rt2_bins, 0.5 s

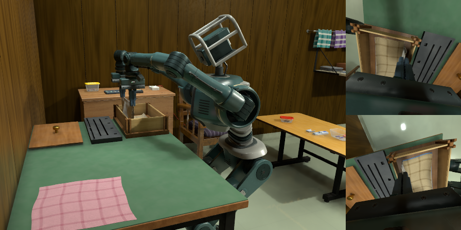R 426 -337 152, -1 0 -100, -100 -2 1, 2. L 417 -120 153, 0 -1 -100, 100 2 0, 2. Base. Camera 692 1186 458, -33 -91 -26, -94 34 2

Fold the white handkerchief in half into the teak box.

0 111 128 117 128 128 130 255 111 128 117 128 128 128 255 128 128 128
